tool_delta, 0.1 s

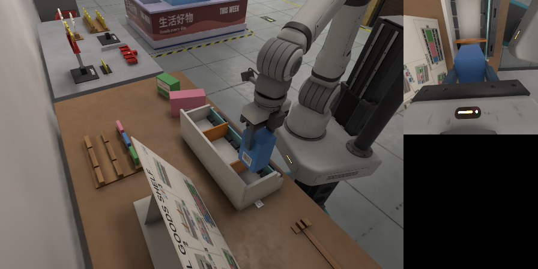R 156 440 444, 0 100 0, 85 0 53, 55. Base. Camera 665, 1 69 72, 100 -2 0

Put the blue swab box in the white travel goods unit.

R498501515500499503498 B500500500
